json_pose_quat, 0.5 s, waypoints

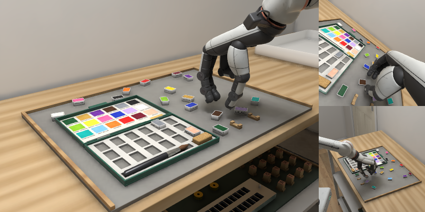R 468 190 56, 2 2 -100, 88 47 3, 30, tips 21 41 176, 34 92 178, 9 92 178, -14 57 94, -31 55 84. Base. Camera -175 458 339, 90 -17 -41, -19 -98 -1
{"arm": {"position": [0.468, 0.190, 0.056], "rotation": [0.004, 0.514, 0.858, 0.015], "gripper": 0.030, "thumb": [0.021, 0.041, 0.176], "index": [0.034, 0.092, 0.178], "middle": [0.009, 0.092, 0.178], "ring": [-0.014, 0.057, 0.094], "little": [-0.031, 0.055, 0.084]}, "base": [0.000, 0.000, 0.000]}

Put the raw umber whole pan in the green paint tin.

{"arm": {"position": [0.468, 0.189, 0.032], "rotation": [0.007, 0.510, 0.860, 0.007], "gripper": 0.025, "thumb": [0.021, 0.043, 0.176], "index": [0.034, 0.090, 0.178], "middle": [0.009, 0.090, 0.178], "little": [-0.030, 0.055, 0.084]}}
